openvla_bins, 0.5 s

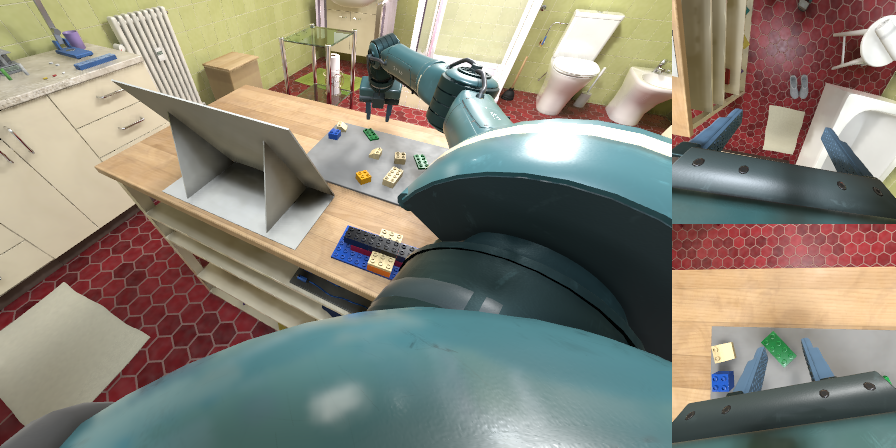R 132 -338 797, 9 32 94, 97 17 -15, 48. L -592 -7 198, 0 65 76, -46 67 -58, 110. Base. Head -48 49. Camera 463, 0 -65 -76

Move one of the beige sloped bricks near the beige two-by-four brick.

128 128 128 128 128 128 111 128 128 128 128 128 128 255 136 130 128 128 128
